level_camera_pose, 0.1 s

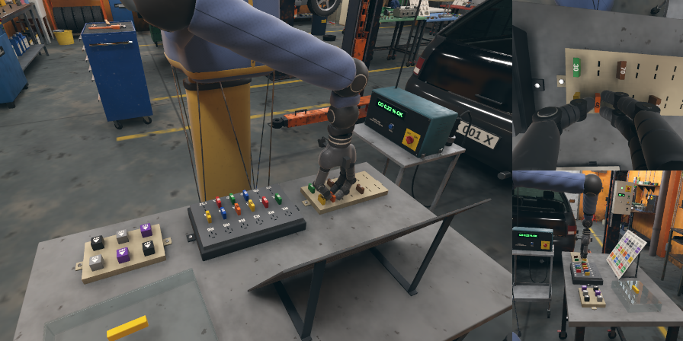R 238 573 709, 5 100 2, 93 -6 37, 7, tips 0 -16 177, 15 14 178, -15 14 178. Base. Camera 620, 0 57 82, 100 0 0
R559643427505600502593494537007t500500500i500500500m500500500 B500500500

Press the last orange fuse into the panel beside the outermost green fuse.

R559644427505600502593494537002t500499500i500495500m500494500
